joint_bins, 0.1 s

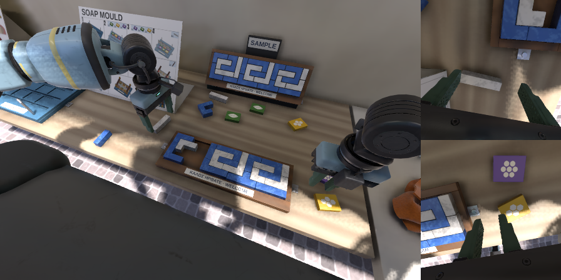R joints 117 43 -97 120 89 -85 -104, 422 -166 934, 0 0 -100, 1 -100 0, 25. L joints 118 60 -99 107 -90 83 -51, 480 319 924, 0 0 -100, -99 15 0, 90. Torso joints 426. Base. Head 21 53. Camera 173 26 1327, 56 21 -80, 36 -93 0

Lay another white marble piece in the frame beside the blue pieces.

128 128 128 128 128 128 128 59 127 128 128 123 128 128 124 209 128 128 128 128 128 128
